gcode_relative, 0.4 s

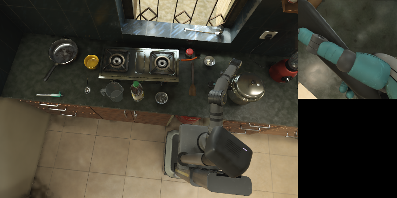R 436 -103 148, -89 -4 -45, 45 -2 -89, 6, tips 98 15 53, 17 33 93, 4 32 90. Base. Camera -76 396 1402, 30 3 -95, 10 -99 1

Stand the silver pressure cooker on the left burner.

G91 G1 X3.5 Y2.1 Z13.5 A0.3 B-0.3 C4.4 S0.0
